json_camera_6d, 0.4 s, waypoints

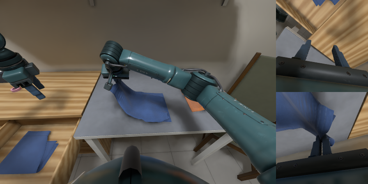R -103 -56 508, -10 31 95, -100 -2 -9, 5. L -411 -4 408, -1 68 73, -58 -60 55, 60. Base. Head -3 41. Camera 608, 0 -75 -66
{"right": {"position": [-0.103, -0.056, 0.508], "rotation": [0.005, 0.950, -0.314, -0.995, -0.025, -0.092], "gripper": 0.005}, "left": {"position": [-0.411, -0.004, 0.408], "rotation": [-0.813, 0.423, -0.399, -0.582, -0.600, 0.549], "gripper": 0.060}, "base": [0.000, 0.000, 0.000], "head": [-0.052, 0.722]}

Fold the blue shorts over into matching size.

{"right": {"position": [-0.086, -0.065, 0.502], "rotation": [-0.022, 0.944, -0.328, -0.990, -0.067, -0.127], "gripper": 0.000}, "left": {"position": [-0.411, -0.004, 0.408], "rotation": [-0.814, 0.423, -0.399, -0.581, -0.600, 0.549], "gripper": 0.060}, "base": [0.000, 0.000, 0.000], "head": [-0.051, 0.722]}
